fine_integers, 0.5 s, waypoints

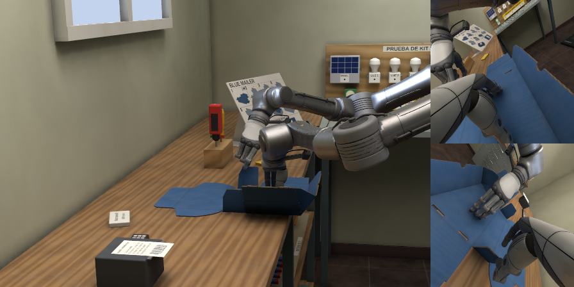R 761 -109 72, 34 0 -94, -1 100 0, 15, tips 16 29 122, 18 73 124, 7 47 81, -11 44 72. L 642 27 16, 2 -3 -100, -17 99 -3, 104, tips 9 10 133, 25 -112 135, 6 -113 135, -11 -113 132. Base. Camera 423 1776 566, 22 -95 -21, -98 -22 -3
76094,-10916,7228,-64,27931,49,1513,1606,2859,12228,1772,7305,12410,673,4679,8065,-1070,4355,7172,64189,2650,1579,-2644,31142,-492,10370,876,994,13308,2484,-11220,13494,647,-11298,13498,-1127,-11328,13171,0,0,0

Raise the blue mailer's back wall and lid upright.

76257,-10807,4571,-72,27931,71,68,1781,3822,12232,1927,6153,12428,646,4731,8035,-1069,4309,7150,64091,2697,297,-2644,31296,-138,10264,962,504,13472,2477,-11212,13525,546,-11682,13567,-1122,-11256,13168,-1,14,3
